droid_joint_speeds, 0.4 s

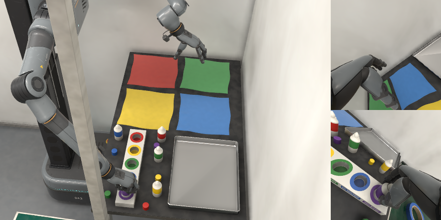R joints -8 84 -49 84 50 4 34, 387 -586 71, 0 0 -100, 100 0 0, 31, tips 17 22 124, 26 69 125, 6 69 125, -14 43 56. L joints 79 29 -68 81 -132 77 -111, 602 -76 344, 0 0 -100, -100 0 0, 96, tips 17 13 122, 29 -106 123, 6 -107 125, -18 -107 121. Torso joints 842. Base. Camera 587 -1446 1492, -4 68 -74, 100 9 2

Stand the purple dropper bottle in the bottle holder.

[0.05, -0.05, -0.06, -0.07, -0.01, 0.02, -0.01, 0.84, 0.000, 0.000, 0.000, 0.000, 0.000, 0.000, 0.000, 0.000, 0.000, 0.000, 0.000, 0.000, 0.00, 0.00, 0.00, 0.00, 0.00, 0.00, 0.00, 0.00, 0.000, 0.000, 0.000, 0.000, 0.000, 0.000, 0.000, 0.000, 0.000, 0.000, 0.000, 0.000, 0.000, 0.000, 0.000, 0.000]
